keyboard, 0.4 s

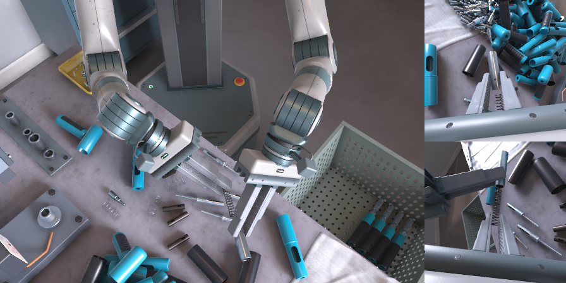R 12 750 347, 72 64 -26, -69 70 -17, 13. L 47 750 255, -38 73 -57, -80 -57 -19, 21. Camera 864, -1 85 52, 100 1 0

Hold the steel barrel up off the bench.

R> d4 f1 s20 x5 L> x8
